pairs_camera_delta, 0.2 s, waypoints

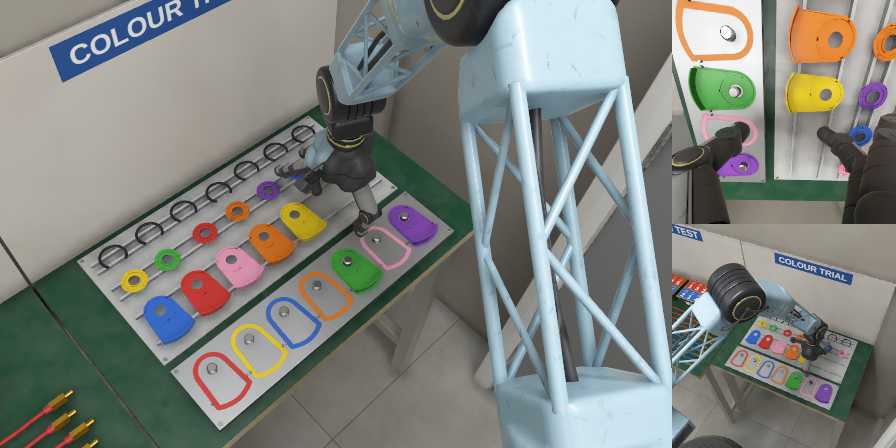R 4 -32 1127, -6 57 82, -68 -62 38, 91, tips 0 -59 176, 30 122 160, 0 56 178, -30 124 158. Camera 951, 6 -58 -81

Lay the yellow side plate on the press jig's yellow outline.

position x=-45 y=+2 z=+2 rotation rx=+0.1 ry=-0.1 rz=+0.0 grip=+1 thumb thumb_x=+0 thumb_y=+0 thumb_z=+0 index index_x=+0 index_y=+4 index_z=-4 middle middle_x=+0 middle_y=+0 middle_z=+0 ring ring_x=+0 ring_y=+2 ring_z=-1
